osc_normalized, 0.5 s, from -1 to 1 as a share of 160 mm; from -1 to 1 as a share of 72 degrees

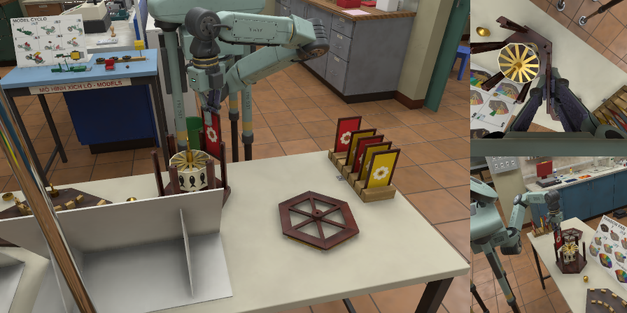R 528 -74 238, 1 1 -100, -47 88 0, 4. Base. Camera 1348 -186 644, -82 18 -54, 23 97 -3

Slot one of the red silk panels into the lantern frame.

[-0.001, 0.001, -0.469, 0.000, 0.000, 0.000, 1.00, 0.000, 0.000, 0.000]
